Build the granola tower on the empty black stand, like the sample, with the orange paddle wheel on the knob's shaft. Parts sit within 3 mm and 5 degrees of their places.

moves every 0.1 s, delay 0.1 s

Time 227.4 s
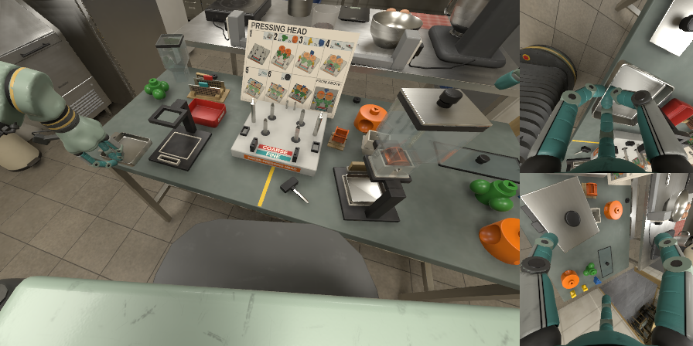C555 R598531320515583553577456547142t500418647i571541647m429541647e635526262 L396614337505599513437493577000t500506645i508495646m495498645e360569268 E503555

hold
hold
hold
hold
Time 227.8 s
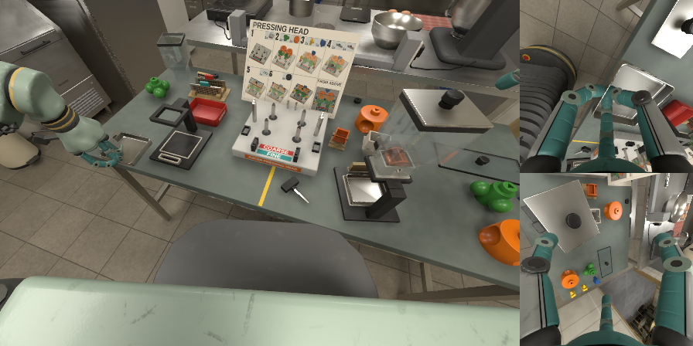C555 R599531320516583553577456547142t500418647i571541647m429541647e638526262 L398615337505599513436494577000t500506645i508495646m495498645e363569267 E503555

hold
hold
hold
hold
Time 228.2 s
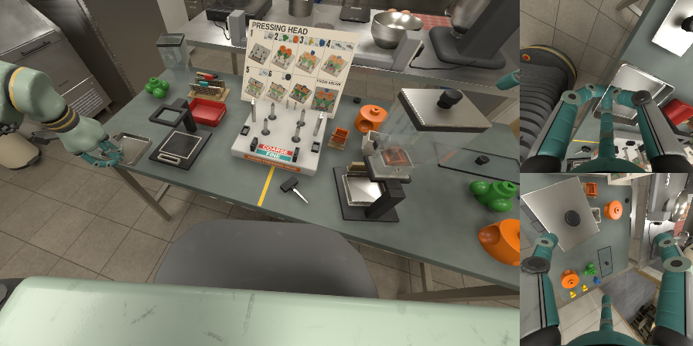C555 R599531320516583553577456547142t500418647i571541647m429541647e637526262 L397614337505599513437493577000t500506645i508495646m495498645e362569268 E503555

L508503499502500499500
L517508499504500499500
L530515500506501499500
L539521502507501498500
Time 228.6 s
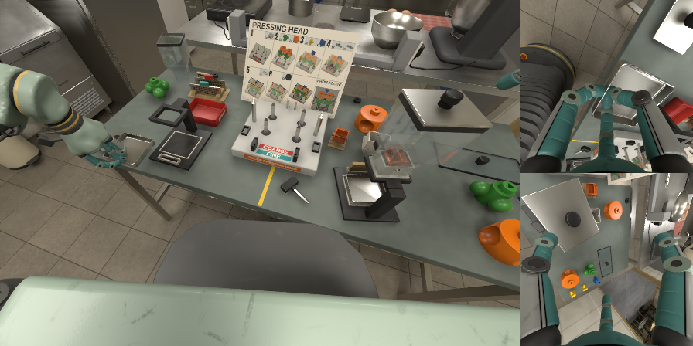C555 R599531320516583553577456547142t500418647i571541647m429541647e637526262 L400616337506599515436492577000t500506645i508495646m495498645e362570268 E503555

L544525508509501498500
L544527517509501497500
L537524528508501498500
L529521537
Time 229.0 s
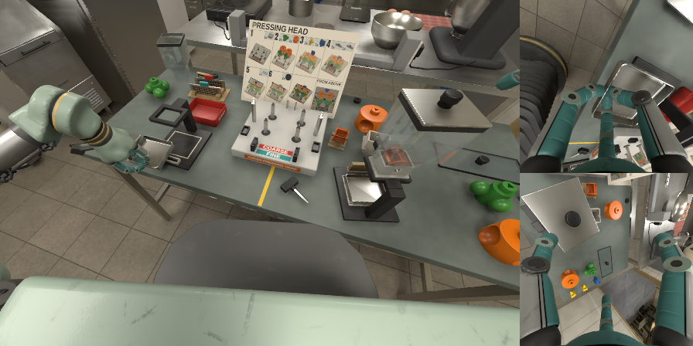C555 R599531320516583553577456547142t500418647i571541647m429541647e637526262 L413624340508597523437487577000t500506645i508495646m495498645e365577271 E503555

L520515539
L515512536
L511508529
L508506522
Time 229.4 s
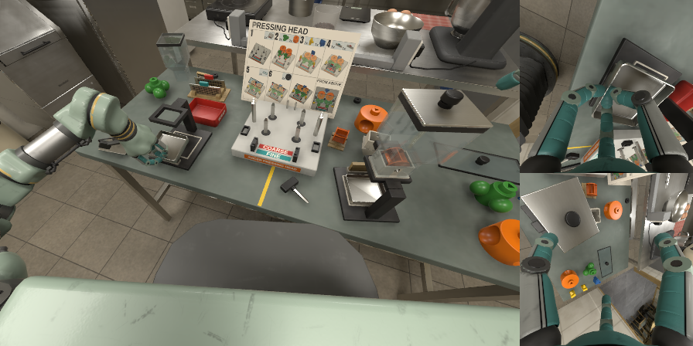C555 R599531320516583553577456547142t500418647i571541647m429541647e637526262 L420630352509596526437485577000t500506645i508495646m495498645e373585280 E503555

L505503514
hold
hold
hold
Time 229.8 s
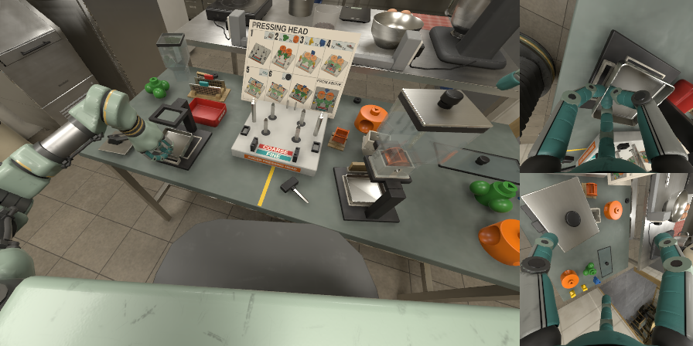C555 R599531319516583553577456547142t500418647i571541647m429541647e637526262 L421631357509596526437485577000t500506645i508495646m495498645e376587285 E503555

hold
L499498499502500500500
L499498498504501499500
L500498499
L501499501503501499500
L502500504502500500500
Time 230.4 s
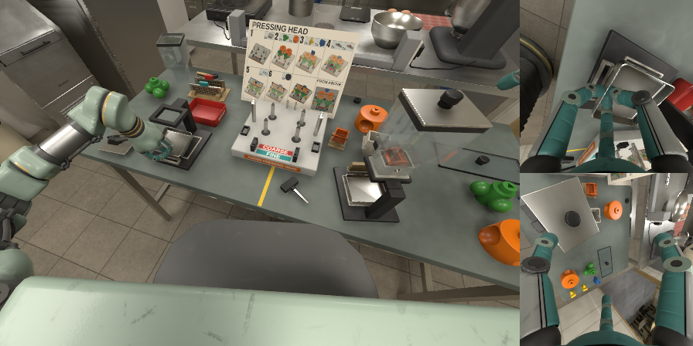C555 R599531319516583553577456547142t500418647i571541647m429541647e637526262 L421631357509595528438483577000t500506645i508495646m495498645e376587283 E503555

L502501506
L502501506
L502501506
L503501506
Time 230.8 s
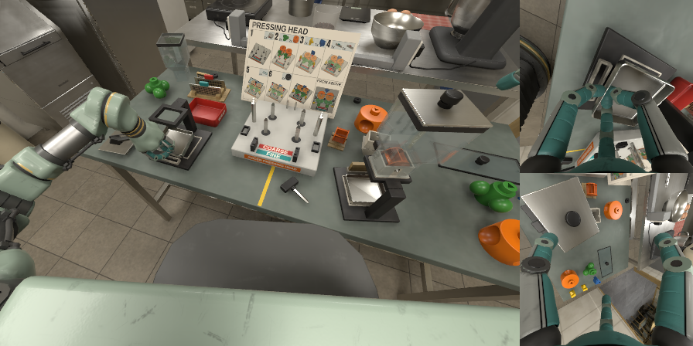C555 R599531319516583553577456547142t500418647i571541647m429541647e637526262 L422632359509595530438482576000t500506645i508495646m495498645e377588284 E503555

L503501506
L503501506
L502501506
L502501506
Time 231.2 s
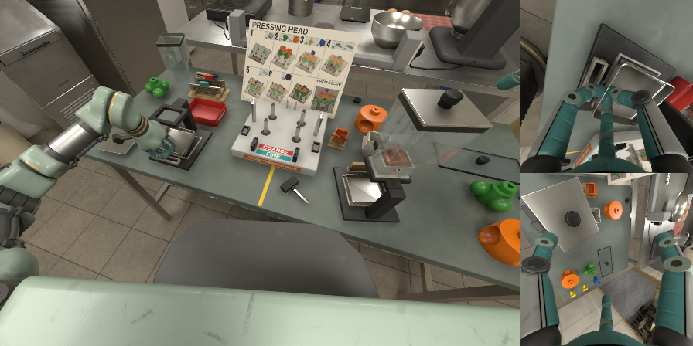C555 R599531319516583553577456547142t500418647i571541647m429541647e637526262 L423633361509595530438482576000t500506645i508495646m495498645e378589286 E503555

L501502504
L501504501
L500505499
L500506498
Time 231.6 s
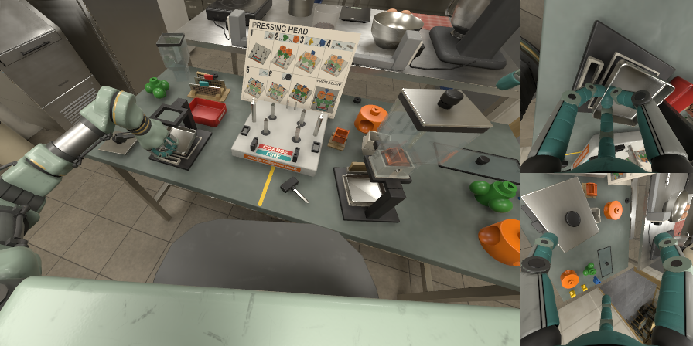C555 R599531319516583553577456547142t500418647i571541647m429541647e637526262 L423634363509595530438482576000t500506645i508495646m495498645e379590287 E503555

L500505498
L500503498
hold
Li465522465
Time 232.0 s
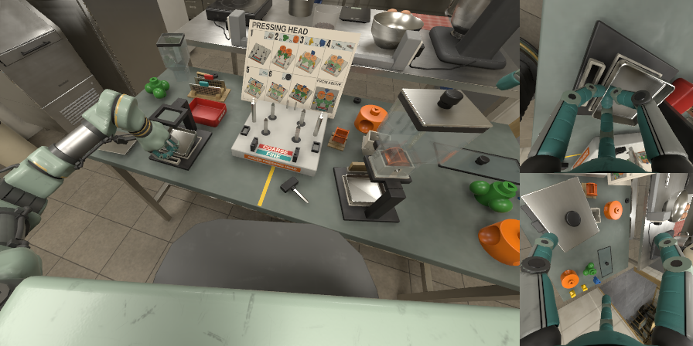C555 R599531319516583553577456547142t500418647i571541647m429541647e637526262 L423635363509595530438482576000t500506645i507495646m494498645e379590287 E503555

hold
L500499499
hold
hold
hold
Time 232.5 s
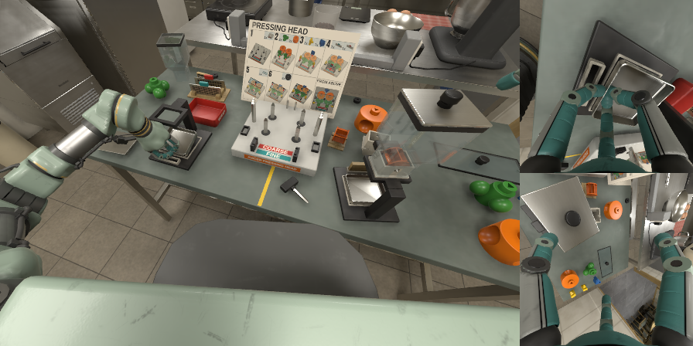C555 R599531319516583553577456547142t500418647i571541647m429541647e637526262 L423635363509595530438482576000t500506645i507495646m494498645e379590287 E503555

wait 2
Lt500478485i471518476m527515476
L500498499t500492496i489507494m510506494
Lt500501500i501500500m499500500
L500497499t500502500i502499500m499499500
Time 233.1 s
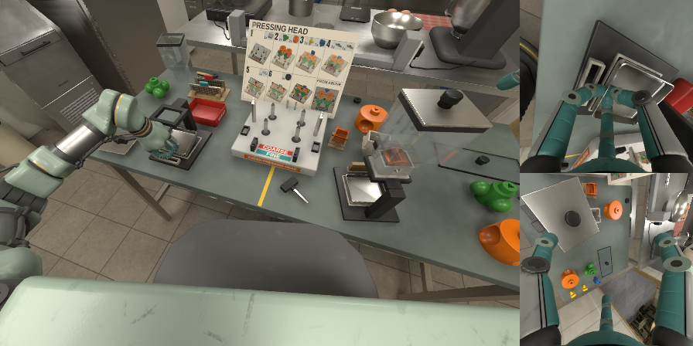C555 R599531319516583553577456547142t500418647i571541647m429541647e637526262 L423635363509595530438482576000t500507646i508495647m493498646e379590287 E503555

Lt500502499i502498499m498498499
L499496498t500503499i503498500m498497499
L498489496t500505499i505497500m495495500
L497482492t500505500i505497501m495494501
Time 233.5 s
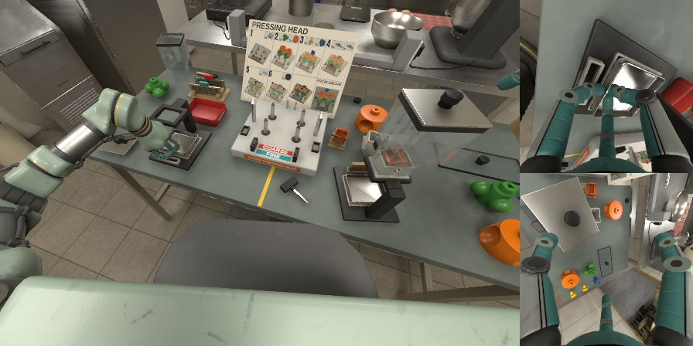C555 R599531319516583553577456547142t500418647i571541647m429541647e637526261 L423635362509595530438482576007t500512646i510494646m490497646e379590287 E503555

L493475481t500505500m496494500
L490473469t500502501i501500501m498497501
L486475459t500500501i499501500m500499500
L485478455m501501501
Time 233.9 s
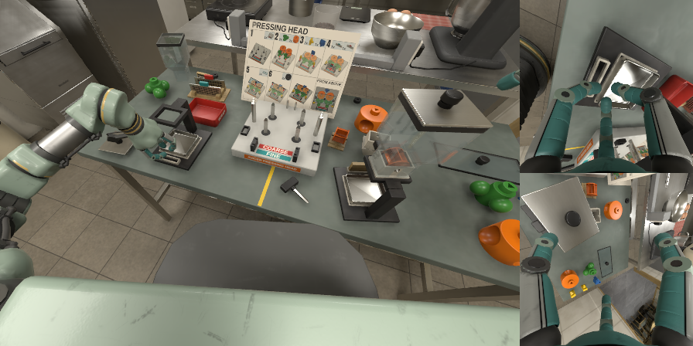C555 R599531319516583553577456547142t500418647i571541647m429541647e637526262 L421628357509595530438482576018t500517646i515491647m485491646e376587284 E503555

L486481457m501501500
L488484464
L493489476
hold
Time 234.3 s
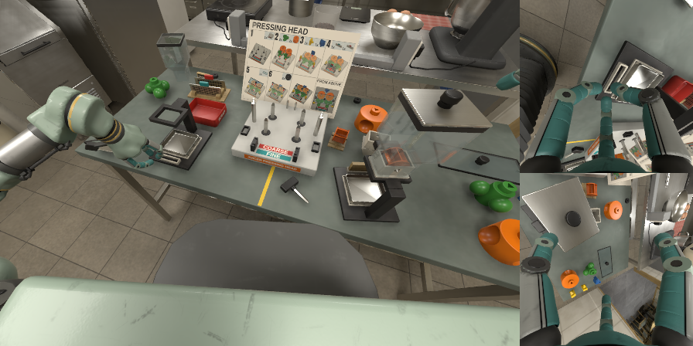C555 R599531319516583553577456547142t500418647i571541647m429541647e637526262 L417622344509595530438482576016t500516647i514492647m486492647e368581275 E503555

hold
hold
hold
hold
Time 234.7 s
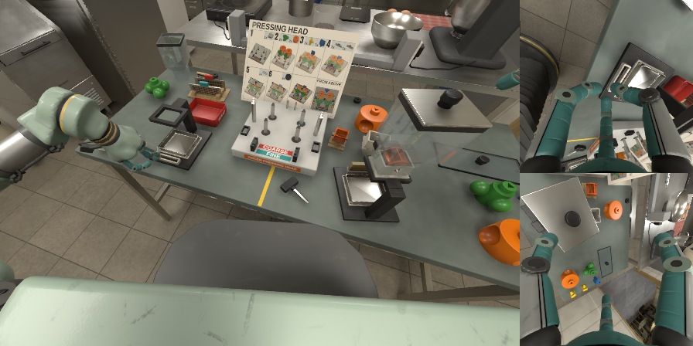C555 R599531320516583553577456547142t500418647i571541647m429541647e637526262 L417622342509595530438482576015t500516647i513492647m486492647e366579272 E503555

L508495497501499500500t500505500i504498500m496498500
L519492495503498499500
L534487493504496498500t500504500
L545483492505495498500
L556479491504495496500
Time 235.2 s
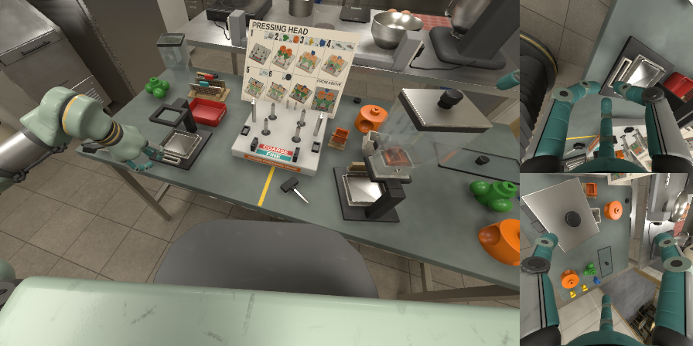C555 R599531320516583553577456547142t500418647i571541647m429541647e637526262 L421620342509594532436481575023t500520647i517490647m483490647e367580274 E503555

L563476490502495495500
L568475489498496493500e532502550
L569474489494497491500
L567474490491499490500e539492552
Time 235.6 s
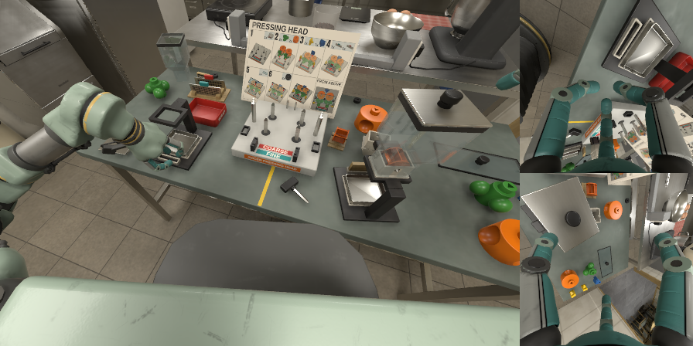C555 R599531320516583553577456547142t500418647i571541647m429541647e637526262 L439613339512593535431482571024t500520647i517490647m483490647e375583286 E503555

L564476490488500489500e541492548
L557478491486501489500
L551480492485501490500
L542483493486502491500
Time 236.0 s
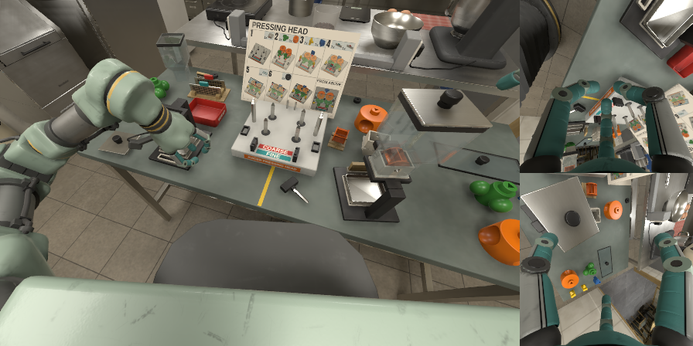C555 R599531319516583553577456547142t500418647i571541647m429541647e637526262 L460606336522594525429497571024t500520647i517490647m482490647e387580301 E503555

L534486495488502492500
L521491496492501494500
hold
L503497498
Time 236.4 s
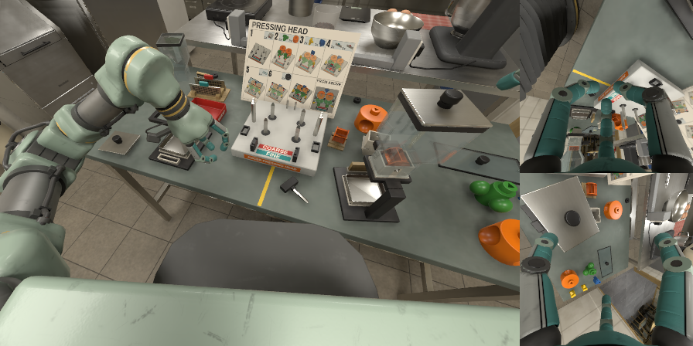C555 R599531319516583553577456547142t500418647i571541647m429541647e637526262 L472602334531595511431514571024t500520647i517490647m482490647e396581309 E503555

hold
hold
hold
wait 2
L498500499
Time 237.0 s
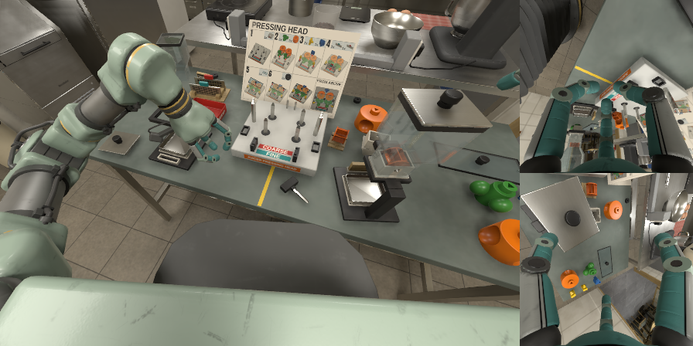C555 R599531319516583553577456547142t500418647i571541647m429541647e637526262 L473601334532594510431516571024t500520647i517490647m482490647e397581309 E503555

hold
hold
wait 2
B503497495
B510490482
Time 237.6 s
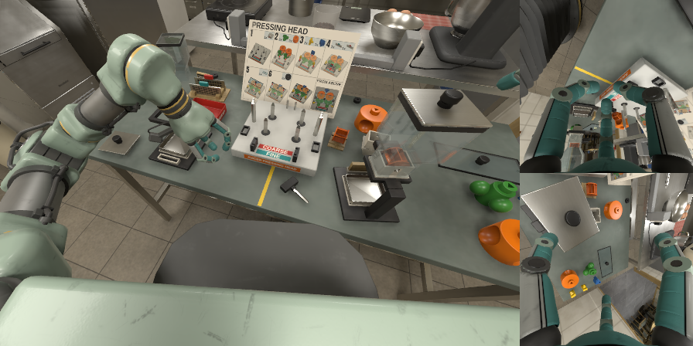C555 R599531319516583553577456547142t500418647i571541647m429541647e637526262 L473602334532594510431516571024t500520647i517490647m482490647e397581309 E503555

L501499500 B521479463
B530470447
B535464437
B535463436
